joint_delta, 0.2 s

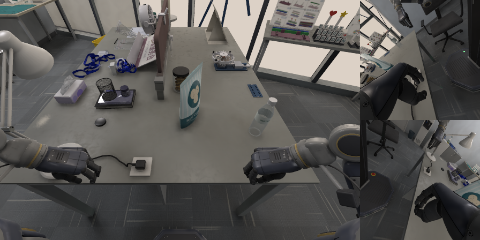R joints 90 50 -71 124 95 -103 -48, 291 -231 153, 0 0 -100, 17 99 0, 4, tips 15 35 124, 23 55 125, 6 54 125, -10 43 56, -22 42 51. L joints 101 81 -89 117 116 -79 -67, 292 285 153, 0 0 -100, -18 98 0, 24, tips 15 -27 124, 23 -66 125, 6 -67 125, -10 -40 66, -21 -39 59. Torso joints 511. Base. Head 0 48. Camera 112 -1 621, 67 0 -74, 0 -100 0

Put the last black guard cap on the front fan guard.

R501500500503500500502496t500507498i499496498m500497499r500500500l501500500 L503500500501501499498501t500501500i500499500m500500500r500500500l500500500 B525455500 E499500
